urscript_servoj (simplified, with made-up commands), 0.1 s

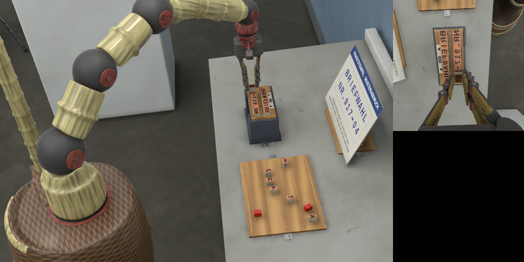R joints -23 46 19 56 0 58 -45, 735 293 152, 0 0 -100, -92 38 0, 21. Torso joints 278. Camera 6 -1232 1385, 24 73 -64, 90 -41 -13
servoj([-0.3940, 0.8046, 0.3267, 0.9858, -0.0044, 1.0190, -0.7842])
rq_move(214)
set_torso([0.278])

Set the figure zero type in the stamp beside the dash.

servoj([-0.3945, 0.8109, 0.3286, 0.9836, -0.0048, 1.0132, -0.7834])
rq_move(229)
